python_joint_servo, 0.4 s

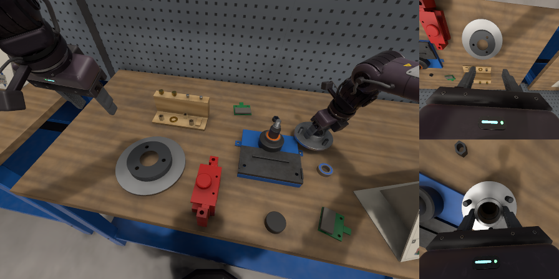R joints 106 52 -123 76 -60 13 -84, 592 -377 60, 19 7 -98, 35 -93 0, 62. L joints 155 52 -123 121 -82 27 140, 443 235 314, 29 0 -96, 20 98 6, 61. Torso joints 724. Base. Head 0 50. Camera 131 0 580, 64 0 -77, 0 -100 0
right.servo_j([1.847, 0.906, -2.155, 1.328, -1.048, 0.233, -1.472])
right.gripper.move(0.062)
left.servo_j([2.703, 0.911, -2.153, 2.108, -1.424, 0.466, 2.448])
left.gripper.move(0.061)
torso.move(0.724)
base.move(0.000, 0.000, 0.000)
head.move(-0.001, 0.879)

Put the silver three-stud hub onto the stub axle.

right.servo_j([1.859, 0.929, -2.167, 1.344, -1.038, 0.243, -1.550])
right.gripper.move(0.052)
left.servo_j([2.704, 0.912, -2.151, 2.109, -1.425, 0.467, 2.450])
